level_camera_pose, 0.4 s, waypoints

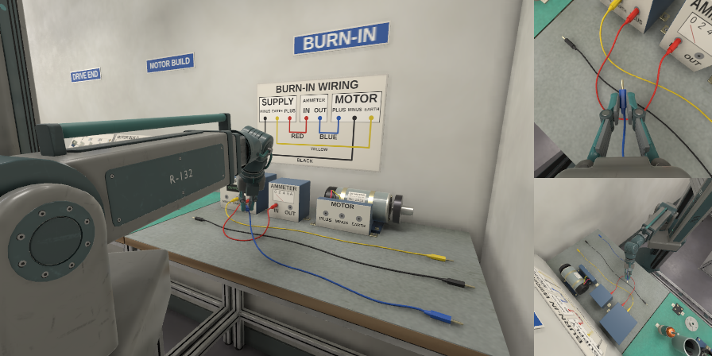R -58 240 804, -13 83 54, 98 0 22, 11. Base. Camera 337, 0 19 98, 100 0 0
R486560451487583554598500522011 B500500500

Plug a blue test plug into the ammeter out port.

R503561461516583553596500471000
